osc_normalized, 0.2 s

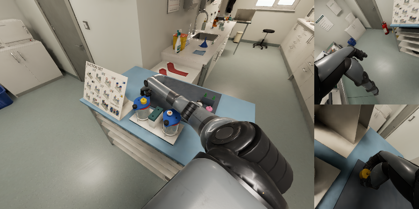R 705 -402 26, -1 0 -100, 97 26 -1, 29, tips 16 23 123, 25 68 125, 6 69 124, -13 40 64. L 371 481 404, 0 0 -100, -100 0 0, 96, tips 17 13 122, 29 -106 123, 6 -107 125, -18 -107 121. Base. Head -38 45. Camera 114 -50 629, 56 -44 -71, -62 -79 0

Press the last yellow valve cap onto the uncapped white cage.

[0.001, 0.001, 0.132, 0.000, 0.000, 0.000, 0.71, -0.004, -0.036, 0.015, 0.000, 0.010, 0.008, 0.000, 0.008, 0.007, 0.000, 0.000, -0.017, 0.000, 0.000, 0.000, 0.000, 0.000, 0.000, -1.00, 0.000, 0.000, 0.000, 0.000, 0.000, 0.000, 0.000, 0.000, 0.000, 0.000, 0.000, 0.000, 0.000, 0.000, 0.000, 0.000, 0.000]
